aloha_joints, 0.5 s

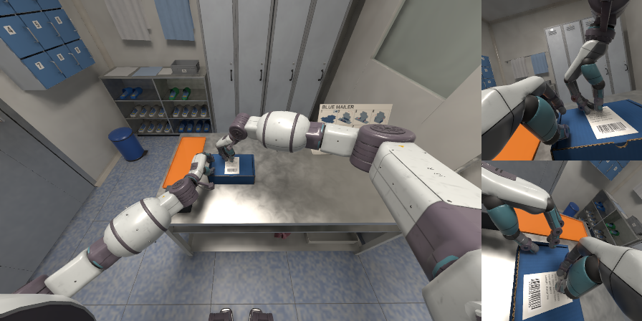R joints 83 25 -92 87 64 -54 11, 709 60 905, -2 -18 -98, 57 80 -16, 7, tips 21 46 153, 30 77 157, 6 70 154. L joints 21 41 -40 114 -22 -43 88, 664 149 907, 57 -31 -76, -82 -21 -54, 24, tips 21 -36 153, 30 -81 155, 5 -80 154. Torso joints 554. Base. Head 0 48. Camera 125 -1 1533, 67 0 -74, 0 -100 0
[0.372, 0.723, -0.691, 1.997, -0.387, -0.745, 1.536, 0.20, 0.021, -0.036, 0.153, 0.030, -0.081, 0.155, 0.005, -0.080, 0.154, 1.442, 0.428, -1.607, 1.514, 1.120, -0.936, 0.198, 0.06, 0.021, 0.046, 0.153, 0.030, 0.077, 0.157, 0.006, 0.070, 0.154, 0.554, 0.000, 0.000, 0.000, -0.001, 0.835]

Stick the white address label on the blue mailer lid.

[0.373, 0.718, -0.693, 1.992, -0.391, -0.744, 1.535, 0.30, 0.019, -0.024, 0.154, 0.030, -0.081, 0.155, 0.005, -0.080, 0.154, 1.425, 0.469, -1.614, 1.643, 1.048, -0.975, 0.294, 0.05, 0.021, 0.046, 0.153, 0.031, 0.073, 0.155, 0.006, 0.070, 0.154, 0.553, 0.000, 0.000, 0.000, 0.001, 0.835]
